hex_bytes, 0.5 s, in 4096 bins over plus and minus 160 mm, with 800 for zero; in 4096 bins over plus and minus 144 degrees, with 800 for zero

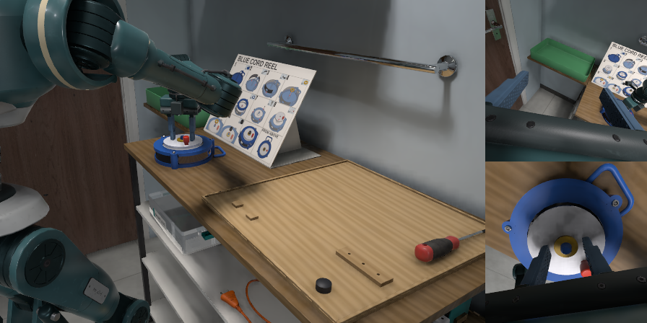R -181 391 1168, 0 100 -1, 99 0 -16, 49. L -593 41 1247, 58 38 72, 78 1 -63, 110. Base. Camera 459, 0 38 93, 100 0 0

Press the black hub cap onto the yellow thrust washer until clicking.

66A92360D80481386298A800800800800800800000800800800
